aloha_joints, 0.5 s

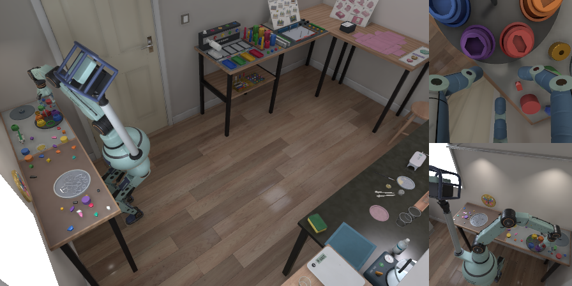R joints 71 30 80 12 66 -9, 181 -528 73, 0 0 -100, 39 -92 0, 55, tips 0 -35 146, 30 18 146, -31 18 147. Torso joints 152. Base. Camera 248 1534 1411, -42 -56 -71, -80 60 1
[1.245, 0.532, 1.404, 0.209, 1.153, -0.154, 0.39, 0.000, -0.035, 0.146, 0.030, 0.018, 0.146, -0.031, 0.018, 0.147, 0.152, 0.000, 0.000, 0.000]

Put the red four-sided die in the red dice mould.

[1.268, 0.701, 1.161, 0.204, 1.224, 0.007, 0.39, 0.000, -0.036, 0.146, 0.031, 0.018, 0.146, -0.031, 0.018, 0.146, 0.152, 0.000, 0.000, 0.000]
